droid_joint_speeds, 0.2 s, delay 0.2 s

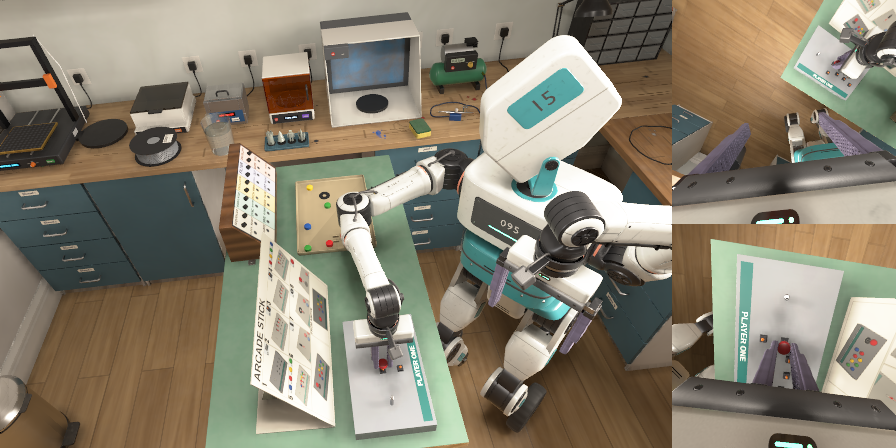R joints 91 18 -85 78 -91 96 9, 518 -68 904, 0 0 -100, 77 -64 0, 22. L joints 157 23 -128 76 -33 104 -141, 404 176 1224, 0 0 -100, 0 -100 0, 128. Torso joints 305. Base. Camera 924 288 1951, -45 -53 -72, -71 70 -7

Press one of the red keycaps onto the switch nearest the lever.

[0.00, -0.02, 0.00, -0.03, 0.00, 0.00, -0.01, 1.00, 0.00, 0.00, 0.00, 0.00, 0.00, 0.00, 0.00, 0.00, 0.000, 0.000, 0.000, 0.00]
